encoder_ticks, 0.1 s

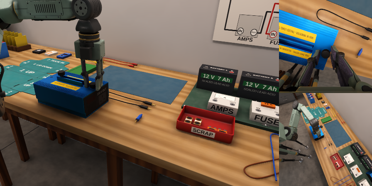R joints -53 112 66 128 58 94 -99, 537 -105 904, 0 1 -100, 30 -95 0, 32. Torso joints 542. Base. Camera 9 -541 1209, 80 39 -45, 45 -89 3
1447,3322,2801,3505,2713,3117,926,32,542,0,0,2048

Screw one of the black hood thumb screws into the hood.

1446,3321,2802,3507,2714,3115,595,32,543,0,0,2048
